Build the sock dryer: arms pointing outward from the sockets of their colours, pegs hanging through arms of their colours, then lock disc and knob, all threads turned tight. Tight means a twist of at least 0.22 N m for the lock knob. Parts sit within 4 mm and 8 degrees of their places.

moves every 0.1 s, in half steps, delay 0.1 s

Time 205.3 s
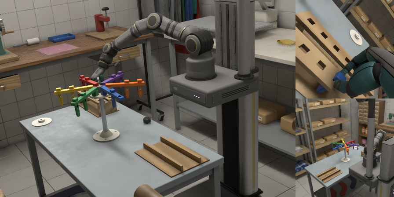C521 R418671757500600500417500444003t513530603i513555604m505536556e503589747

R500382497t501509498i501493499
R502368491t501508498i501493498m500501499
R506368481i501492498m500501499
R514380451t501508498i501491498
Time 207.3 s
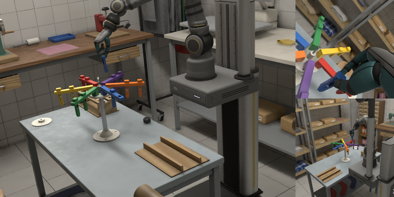C521 R443608677499600503417501444002t513531604i514555605m505537553e540544702

R541482368
R540488367500498500500
R540494367
R538498369500500500500
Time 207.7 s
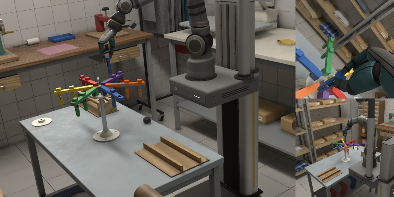C521 R449605657498600503417500444002t513531604i514555605m505537553e542544699

R540502370
R537518376502500501500e433510510
R534534386e424516502
R523548416
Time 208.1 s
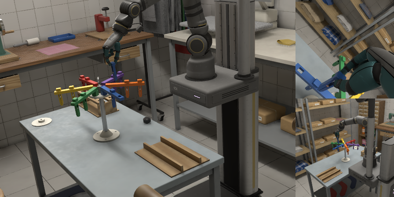C521 R457606634498600504417501444002t513531604i514555605m505537553e536545700

R514554448
R506540478
hold
hold
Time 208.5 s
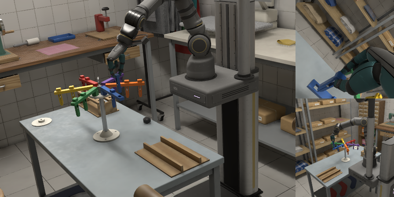C521 R460614622498600505418501443002t513531604i514555605m505537553e526548699

hold
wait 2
R497500503
R496500505
hold
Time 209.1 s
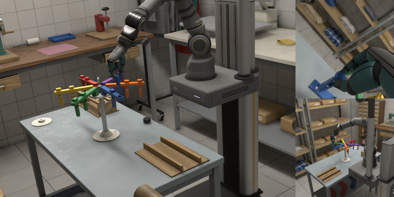C521 R460615622498600504417500444002t513531604i514555605m505537553e526548699

R497498503
hold
Rt502510497
hold
R499502502497500503500
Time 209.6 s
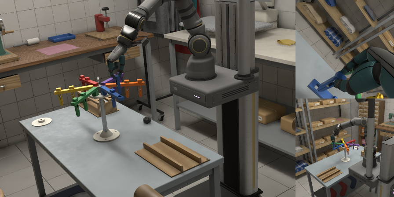C521 R460615622497600504417500444002t513531604i514555605m505537553e526548699

R500504500495502506500
R500508500493502508500
R501510498
R500512500
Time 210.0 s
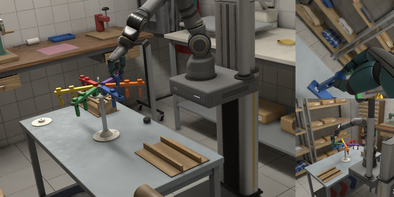C521 R460616622494600501417496444002t513531604i514555605m505537553e528547698

R499516502
R499514502
hold
hold
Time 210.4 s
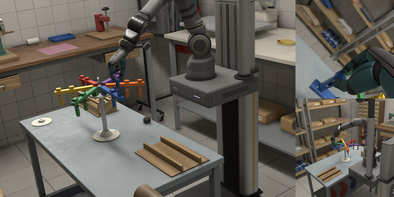C521 R460618622494600501417496444002t513531604i514555605m505537553e528547698

hold
R500520503499500502500
R499540504497500503500
R500560506496500505500
R500564506496500505500
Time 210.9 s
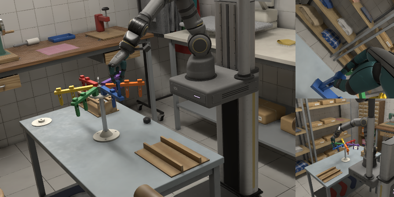C521 R460622623493600500417494444002t513531604i514555605m505537553e527548697

R503560505495500503500
R500548506
R502528504
R500512503499500502500
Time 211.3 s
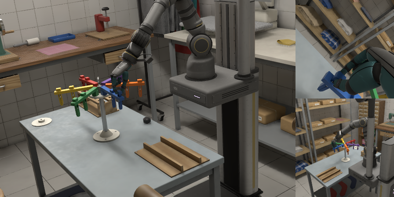C521 R460631623491600498417491445002t513531604i514555605m505537553e525548696

hold
hold
hold
Rt501508497i500493498
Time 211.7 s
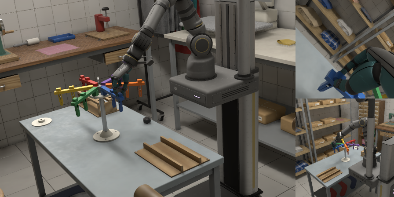C521 R460633624490599497417490445002t513531604i514555605m505537553e525548695

R497498500t500503499i500498499
R497496500t500499500i500501500
R499494502t500498500i501501500
R499480502t500498500i500501500
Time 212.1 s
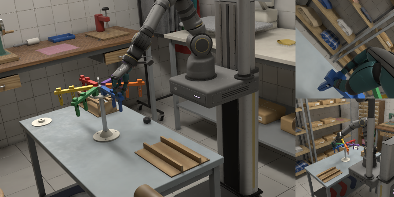C521 R460633623490599497417490445004t513530604i513556605m505537553e525548695

R499462502t500498500i500502500
R498440499t500493500i500506500m500500501
R500428500t500490500m500499505
R499430502i500503500m500499506
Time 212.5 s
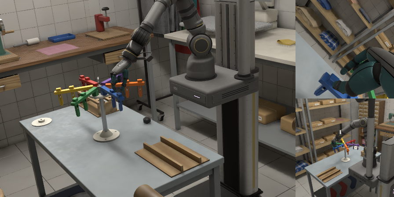C521 R460627623490599497417490445008t513527605i513559605m505537553e528547697

R499440502i499500500m500499506
R500464500i499498500m500500505
hold
hold
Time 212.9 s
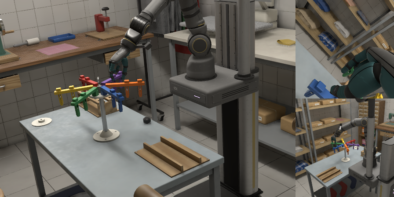C521 R460617624490599497417490445017t513519604i513561605m505536560e533546698

R497500500
hold
hold
B501495498
B503485494
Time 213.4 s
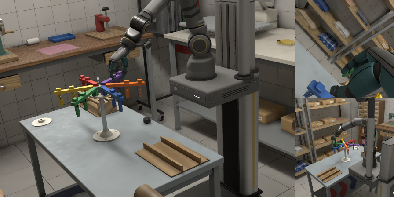C521 R460616623490599497417490445017t513519604i513560605m506536562e533546698

B505473488
B506462484
B507452480
B508444476
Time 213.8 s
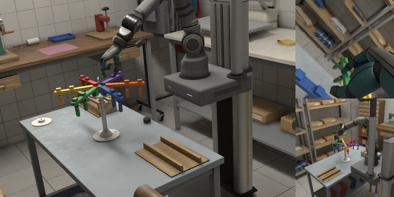C521 R449616636490599498415490448017t513519604i513560605m506536562e526546706

B510437473
B510432471
B511429470
B511428469
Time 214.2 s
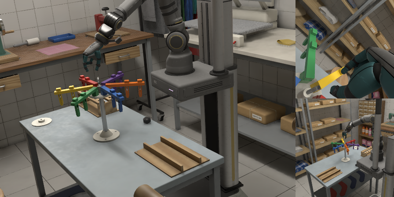C521 R427616664490599499412490454017t513519604i513560605m506536562e509546727

B511429469
B510432470
B509436473
B509443476
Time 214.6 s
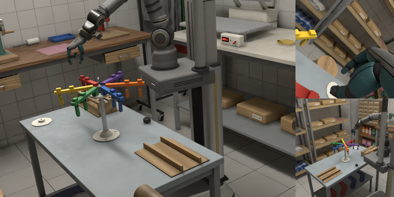C521 R402616701490599499408490463017t513519604i513560605m506536562e489546759

B508451479
B506461482
B504471487
B503482492
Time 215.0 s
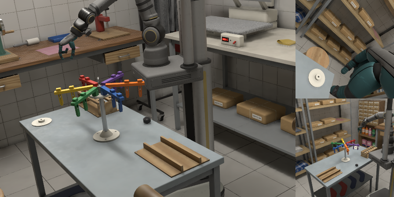C521 R391616721490600500406491467017t513519604i513560605m506536562e481546773

hold
hold
hold
hold
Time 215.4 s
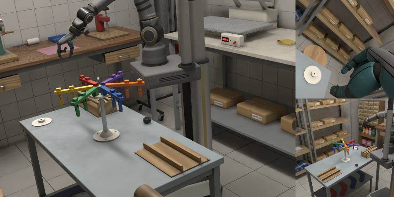C521 R390616724490599500406490468017t513519604i513560605m506536562e479546778

hold
hold
hold
R499472502t500495500i500504500
R497444500t500491500i500509500
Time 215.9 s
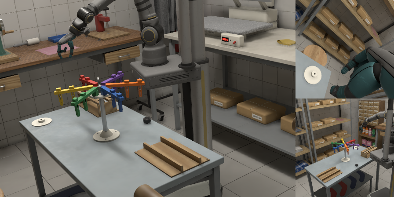C521 R390616724490599500406490468017t513519604i513560605m506536562e479546777

R490412499
R480410496
R460466491500500497500
R440542487500500494500
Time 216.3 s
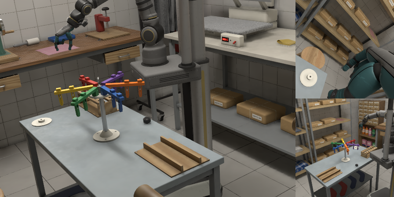C521 R388604724490599500406490468029t513511604i513569605m505536562e481545777

R430602486
R428624485500502494500
R434628484
R435628483500500497500
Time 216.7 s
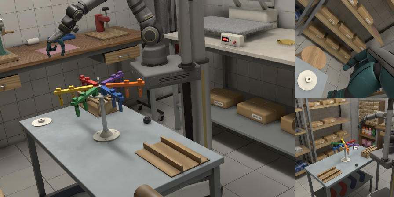C521 R378615721493600500405494468030t513510604i513569605m505536562e465551779

R434626484500500497500
R434626484498500496500e415578476
R435626486498500496500e419586474
R435626486500500497500e426596472
